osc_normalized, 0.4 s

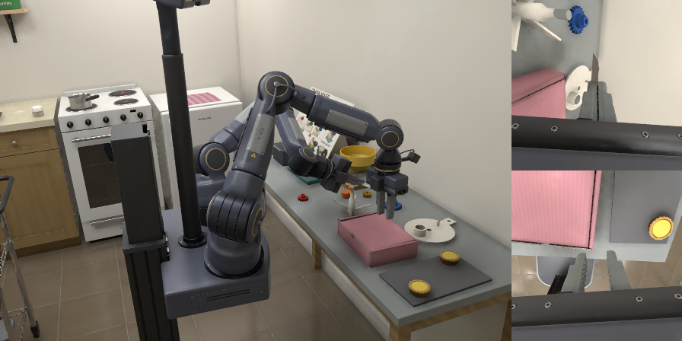R 488 -169 176, 1 -1 -100, 24 -97 2, 25. L 528 69 162, 89 4 -46, 46 2 89, 0. Base. Camera -111 -1188 786, 21 90 -38, 97 -25 -5

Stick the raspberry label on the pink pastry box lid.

[-0.001, -0.002, 0.000, 0.000, 0.000, 0.000, 0.54, -0.136, -0.555, -0.134, 0.000, 0.014, -0.013, 1.00, 0.000, 0.000, 0.000]
